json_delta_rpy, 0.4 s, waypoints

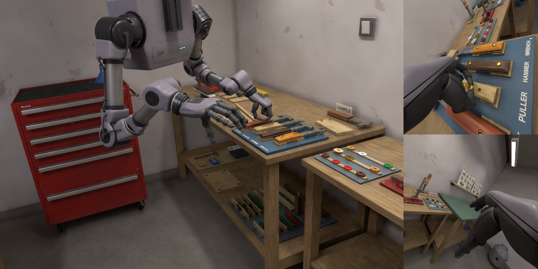R 494 -250 276, 53 18 -83, 82 13 56, 96, tips 15 -12 123, 26 105 124, 5 106 125, -16 106 122, -40 102 103. L 265 373 69, 0 0 -100, -96 -27 0, 2, tips 14 -33 108, 22 -56 110, 5 -45 63, -12 -43 56, -28 -41 51. Base. Camera 987 -949 606, -60 71 -36, 78 61 -8

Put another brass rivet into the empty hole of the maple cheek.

{"left": {"position": {"x": 3.8, "y": -5.6, "z": -12.5}, "grip": 0.00, "thumb": {"thumb_x": 1.1, "thumb_y": -4.8, "thumb_z": -1.8}, "index": {"index_x": 0.0, "index_y": 4.6, "index_z": -2.7}, "middle": {"middle_x": 0.0, "middle_y": -0.1, "middle_z": 0.0}, "ring": {"ring_x": 0.1, "ring_y": -0.1, "ring_z": 0.0}, "little": {"little_x": 0.4, "little_y": 0.7, "little_z": 0.6}}, "base": {"forward": 0.0, "left": 0.1, "turn_left": 0.0}}
